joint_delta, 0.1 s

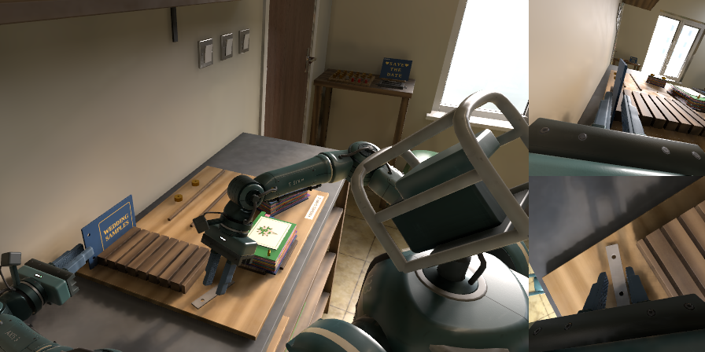R joints 109 1 -97 82 -62 63 -21, 409 165 35, -5 42 -90, 99 14 1, 30. L joints 89 50 -110 38 22 77 -104, 640 352 69, 45 -89 4, -89 -45 0, 16. Torso joints 221. Base. Camera -109 514 625, 65 -60 -47, -66 -75 4

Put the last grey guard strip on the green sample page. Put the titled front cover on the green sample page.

R494500492507491489509500 L498487505504499482498500 B500500500
